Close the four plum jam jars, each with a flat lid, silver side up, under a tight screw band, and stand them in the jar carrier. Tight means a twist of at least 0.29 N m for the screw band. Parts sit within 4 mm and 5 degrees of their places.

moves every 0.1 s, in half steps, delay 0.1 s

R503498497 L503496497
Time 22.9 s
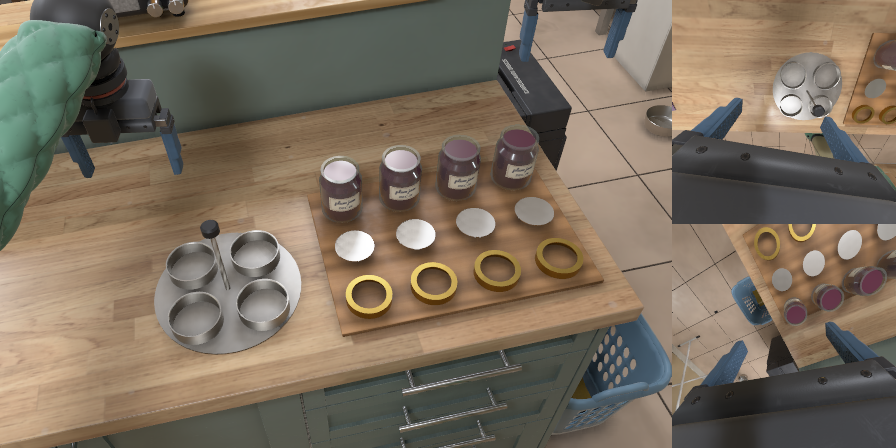C549 R580630443500600500400500499110e687596377 L429641401500600500600500501110e414608277

B500500506
B500500521
B500500538
B500500548
B500500549
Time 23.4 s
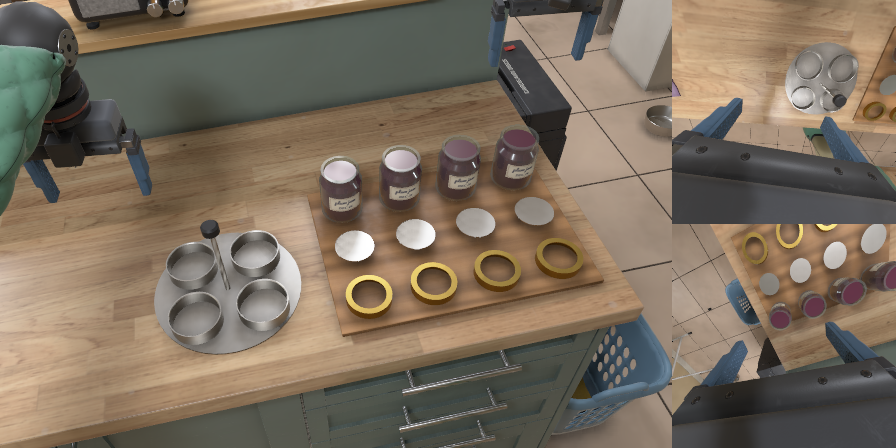C549 R565630441500600500400500491110e679596382 L417640387500600500600500509110e413608266

B500500540
B500500524
hold
R508498502
hold
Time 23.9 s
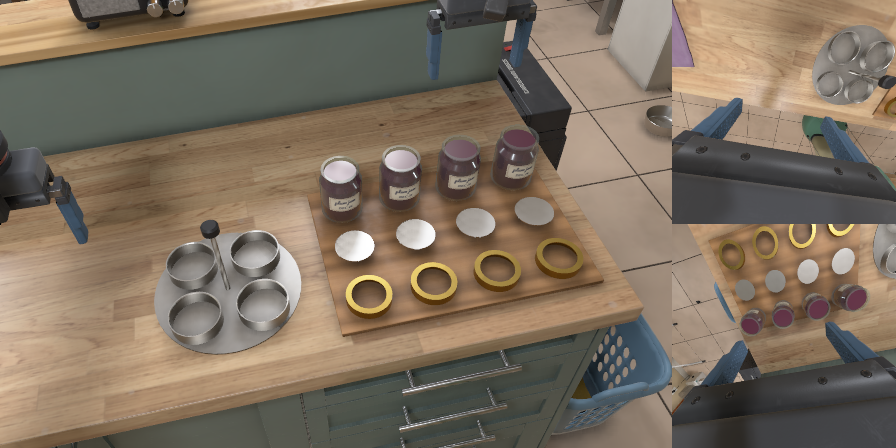C549 R547630437500600500402500482110e664596391 L405640369500600500598500518110e412608245

hold
hold
hold
hold
hold
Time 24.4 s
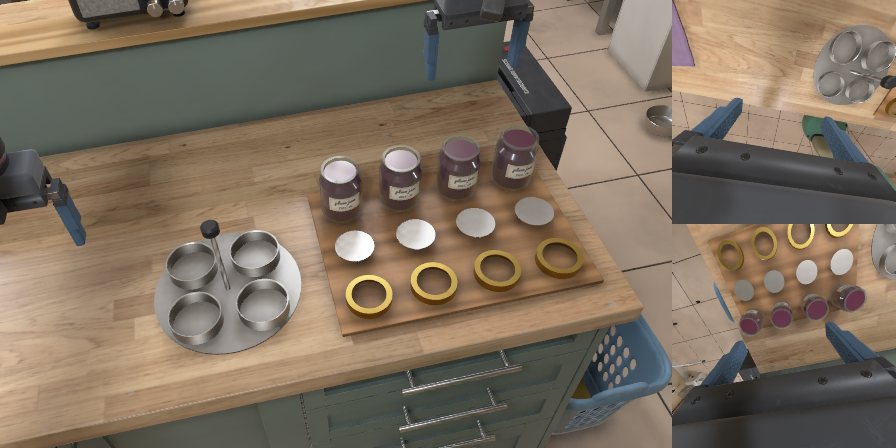C549 R546630437500600500402500482110e663596391 L404641369500600500598500518110e412608244

hold
L501498496
L500500494
R501496496 L500498492500498500500
L500498492
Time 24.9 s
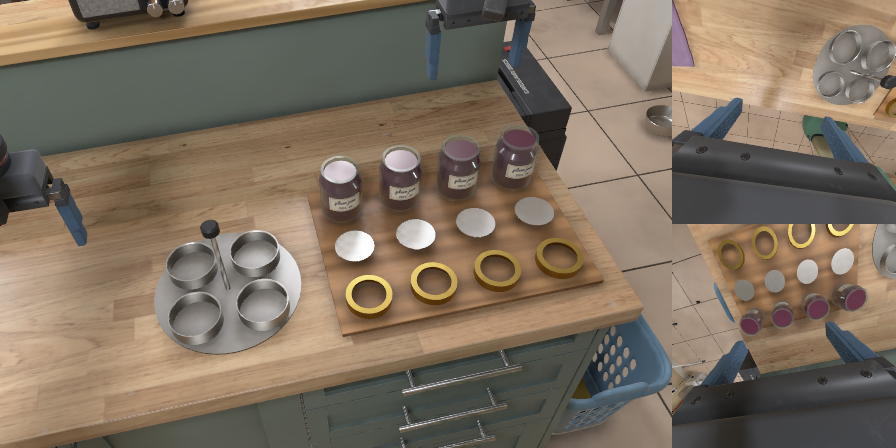C549 R546630437500600500402500482110e663596391 L404641369500600500598500518110e412609244

L501498490501498498500
L501500488501498498500e499500502
L500502485501496498500
L498502485
L498504483501496498500e498506499
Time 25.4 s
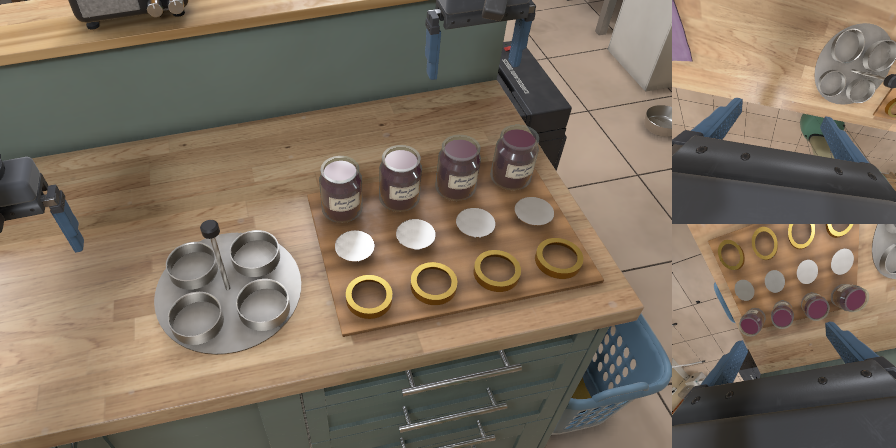C549 R546630437500600500402500482110e663596391 L404642366501600500598499521110e411610242

L498506483501496498500e499504496
L499506481501496498500e497508495
L500506479501496498500e497508495
L500508479501494498500e498508493
L500510479501494496500e496512493
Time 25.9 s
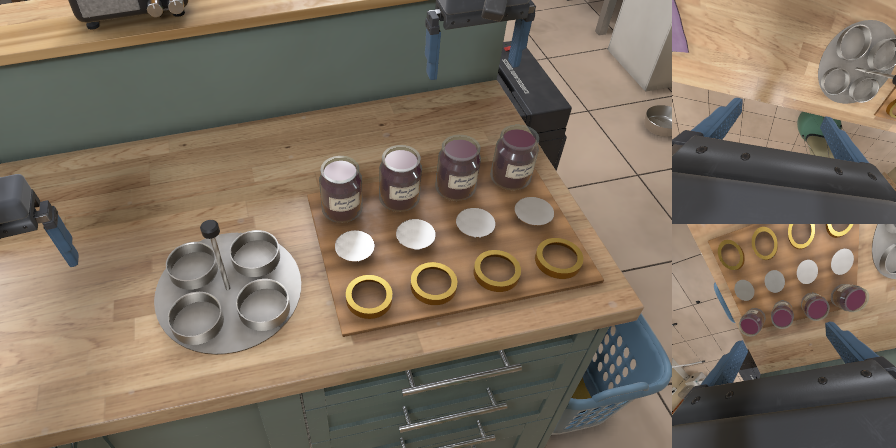C549 R546630437500600500402500482110e663596391 L402644362503600501597497525110e410614237

L500512479501494496500e496514493
L500512479501494496500e494518490
L502512478501494496500e494518490
L504514478501494496500e494518492
L504516478501496496500e493520494
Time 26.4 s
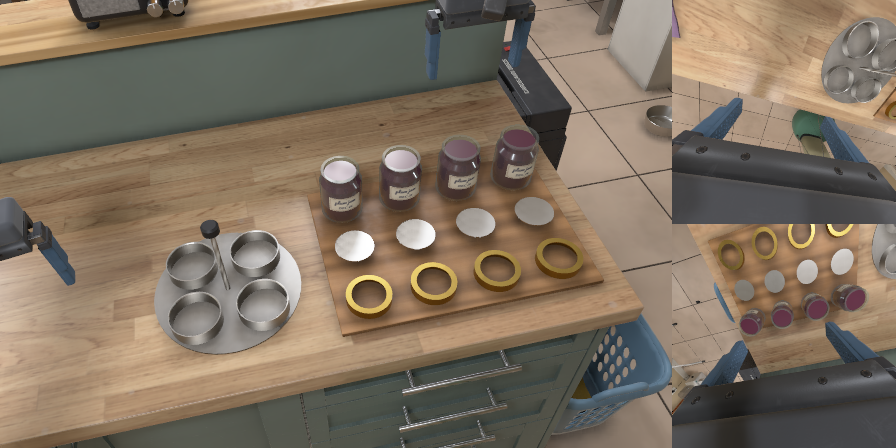C549 R546630437500600500402500482110e663596391 L402649357507600503595493530110e409619232

L506518479501496496500e493522494
L507520481502494494500e493524494
L509522482500494494500
L511522482500496494500
L514522485502496494500
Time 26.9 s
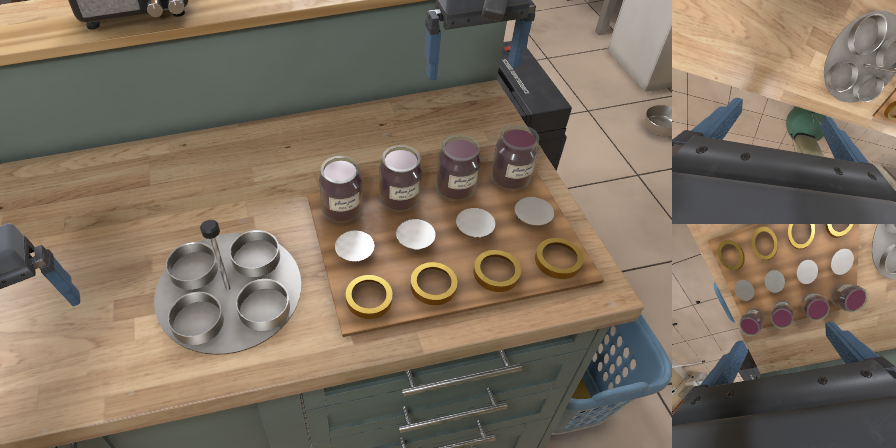C549 R546630437500600500402500482110e663596391 L403655352512599504593488534110e407627227

L516524486502496494500
L518522488500496494500e491532504
L520522489500496494500e488540505
L523524492500496494500e488546507
L524524494502496494500e488548507
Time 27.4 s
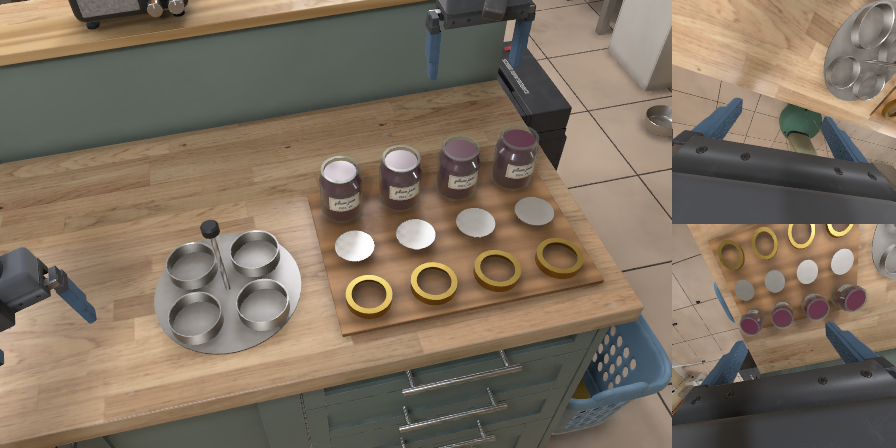C549 R546630437500600500402500482110e663596391 L407663350518598505590481538110e405636224

L528524497502498494500e486552513
L531522500500498494500e485556519
L535524501500500494500e485556523
L538522504500500494500e485558523
L538520506502500494500e486556527
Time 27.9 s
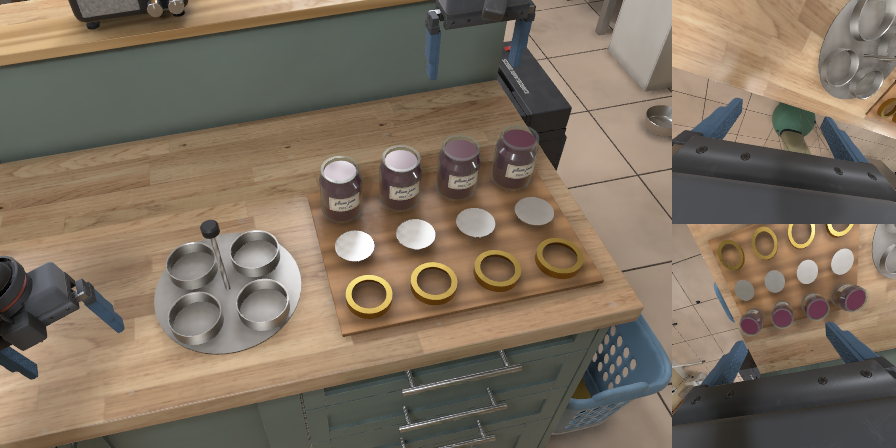C549 R546630437500600500402500482110e663596391 L415669350523597506589477539110e404644224

L540518507501500496500e487554532
L545516508499502496500e487554534
L547514511500502494500e488548536
L548512513e488546534
L548512513501502496500e489544539
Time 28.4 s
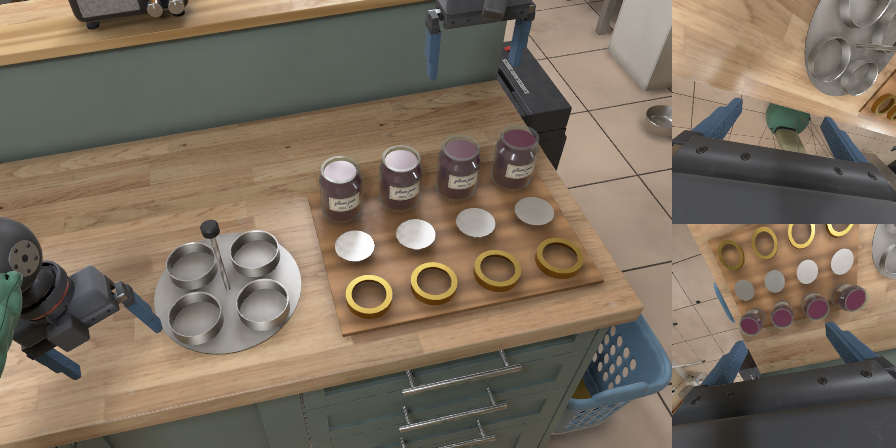C549 R546630437500600500402500482110e663596391 L425675353528596506588472539110e402654228

L552508514499504496500
L552506514499504496500
L554506515501504498500
L556502514500504500500
Re484506506 L556500514500504500500e493526548
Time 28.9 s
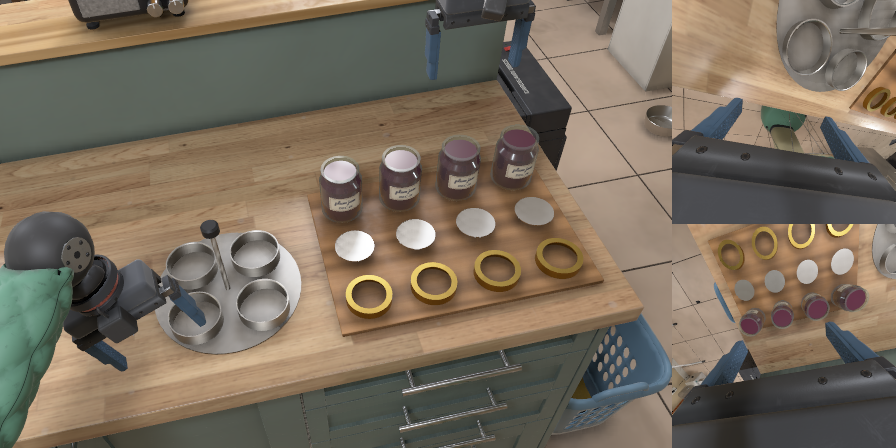C549 R546630437500600500402500482110e663596391 L439678357530595505588470536110e400662236

L556500514500506500500e495520546
Re484508506 L560496515500506500500e495514548
L561496513500506500500e496514551
L559492512500506500500e494512550
L559492510499506502500e496506553
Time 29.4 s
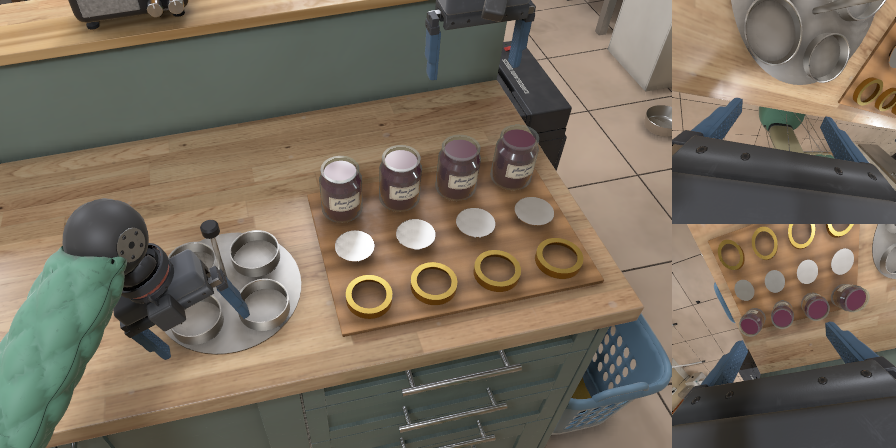C549 R546630437500600500402500482110e663596391 L455678362530595503590471531110e399667248

Re482506505 L556492507499504504500e499502548
L554492507499504504500e497498547
Re484506504 L552490506499506504500e500496546
L551490504501506504500e502496544
Re484508504 L549488503501504504500e501494542
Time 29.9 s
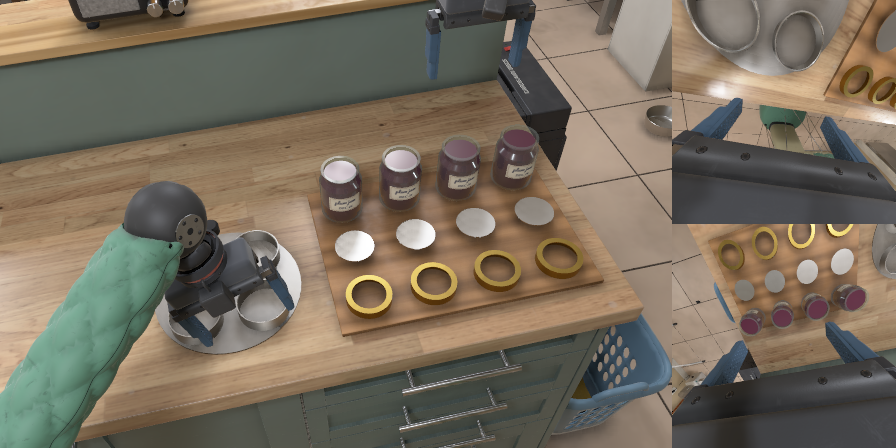C549 R546630437500600500402500482110e663596391 L467677364527596500593474528110e399666257

L549488501501504504500e503490542
L546488500500504506500e504486538
L544490498500506506500e504486538
L544488498498504506500e504484538
L540488497498504506500e504482536
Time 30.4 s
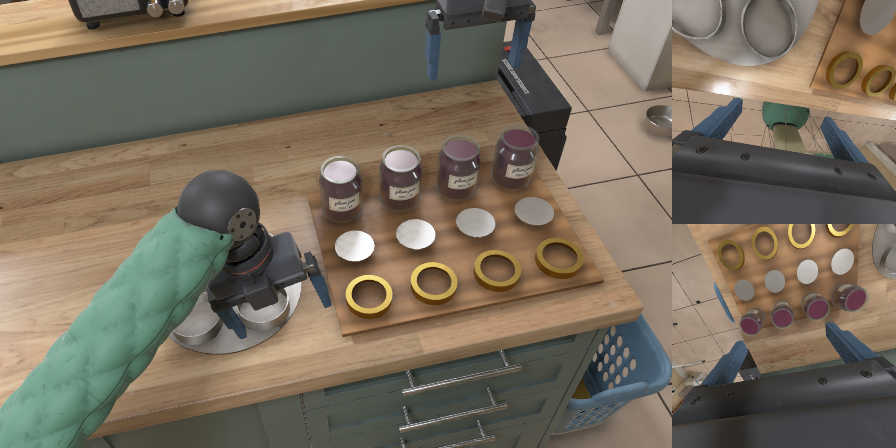C549 R546630437500600500402500482110e663595391 L479675364521598500595479524110e399662266

L538488496500504506500e506478533
L536490496500504506500e504482530
L533490494500502506500e505484528
L531490494500502506500e505482526
L531490494502502509500e505480526
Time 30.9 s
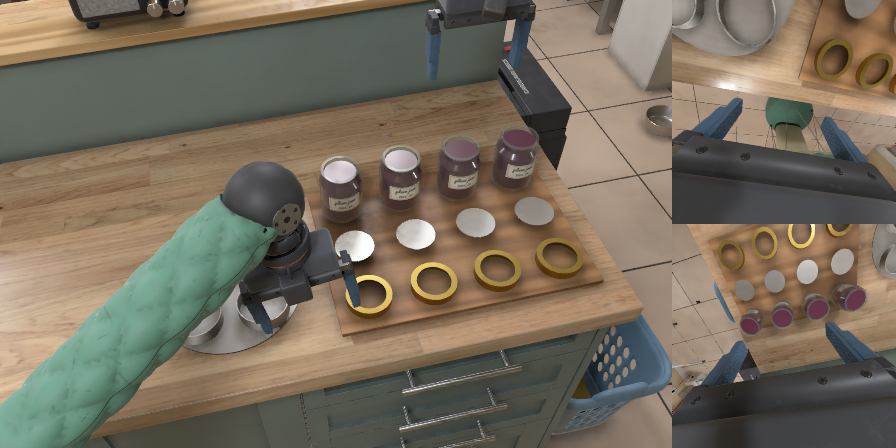C549 R546630437500600500402500482110e663596391 L488673363516599499597485521110e400656274

L529490493500502508500e507474527
L525490492500502506500e507476521
L525490492500502506500e503480518
L523492492500502506500e505484520
L521492491500502506500e507484521
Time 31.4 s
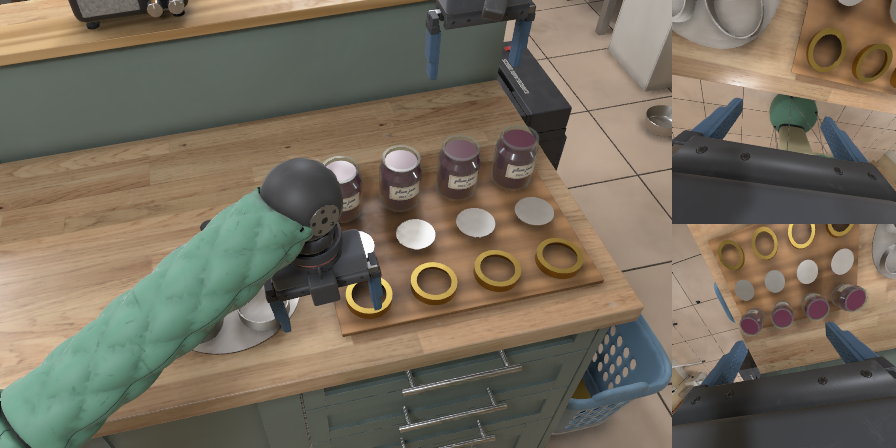C549 R546630437500600500402500482110e663596391 L495671362508600499598492519110e402649280

L519494493500500506500e506482516
L516492494501500504500e505482512
L514492494501500504500e505490514
L512494493501502504500e505488512
L512496493501502504500
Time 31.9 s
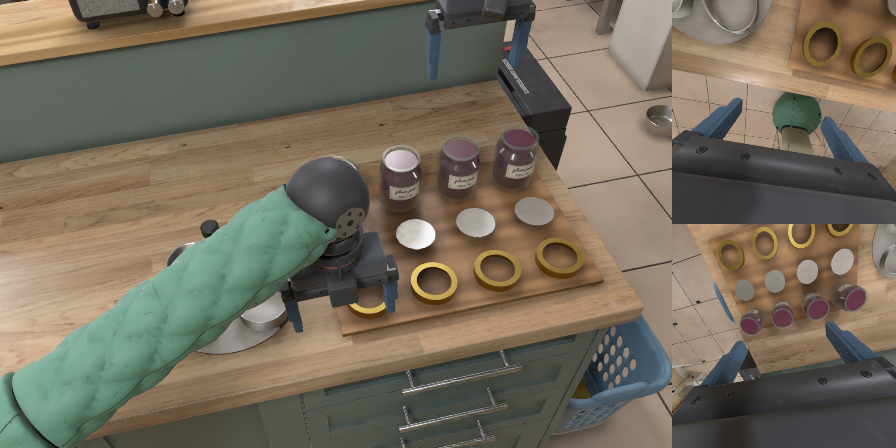C549 R546630437500600500402500482110e663596391 L499670360504600500598496519110e403645282

L512494493501500504500
L510494494
L507494496499500502500e502494507
L507496496499500502500e503490505
L507496496501500502500
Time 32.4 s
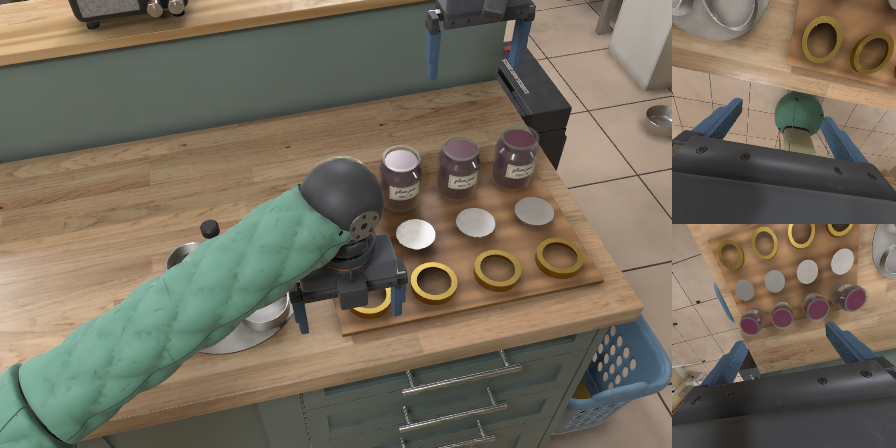C549 R546630437500600500402500482110e663596391 L501669359501600500598499518110e404641283

hold
hold
L502496499
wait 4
L503494497
L505494495
